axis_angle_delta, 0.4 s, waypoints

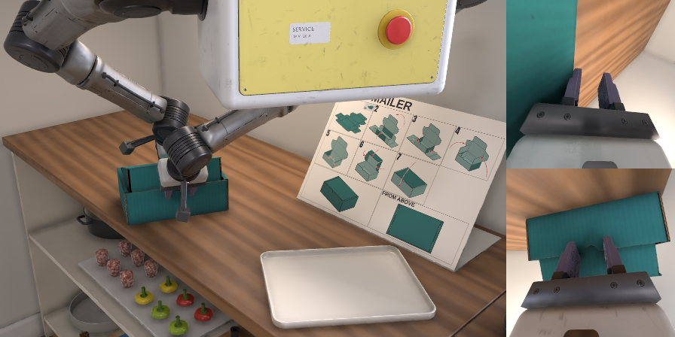R 397 155 884, 66 5 -75, -7 100 0, 40. L 580 164 898, 71 4 -71, 70 5 71, 30. Base. Camera -707 275 1402, 89 -23 -39, -25 -97 0

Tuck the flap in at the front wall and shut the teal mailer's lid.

right position: -4.6 -1.6 2.7; rotation: 0.00 -0.02 -1.00 0.5; gripper: 8.0
left position: -0.3 -0.1 0.0; rotation: 0.10 -1.00 -0.01 5.6
base: 0.0 0.0 0.0
